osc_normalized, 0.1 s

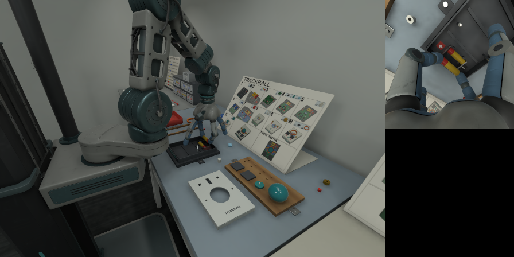R 446 1 855, 0 0 -100, -2 100 0, 45, tips 0 -30 157, 99 0 155, 0 33 158, -98 0 156. Base. Camera 118 -572 1224, 37 81 -45, 90 -43 -2

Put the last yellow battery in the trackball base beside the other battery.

[0.000, 0.003, -0.035, 0.000, 0.000, 0.000, 0.63, 0.000, 0.000, 0.000, 0.000, 0.000, 0.000, 0.000, 0.000, 0.000, 0.000, 0.000, 0.000, 0.000, 0.000, 0.000]
